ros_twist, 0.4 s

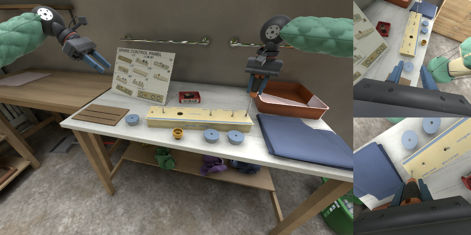R 707 -269 188, -1 0 -100, 38 93 0, 33. L 695 337 272, 0 -71 -71, -100 1 0, 44. Base. Camera 147 8 439, 81 6 -59, 8 -100 0

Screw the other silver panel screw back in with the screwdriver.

right_twist: {linear: {x: 0.005, y: 0.004, z: 0.000}, angular: {x: 0.00, y: 0.00, z: -2.02}}
right_gripper: {position: 0.000}
left_twist: {linear: {x: 0.000, y: 0.000, z: 0.000}, angular: {x: 0.00, y: 0.00, z: 0.00}}
left_gripper: {position: 0.044}
cmd_vel: {linear: {x: 0.000, y: 0.000}, angular: {z: 0.000}}
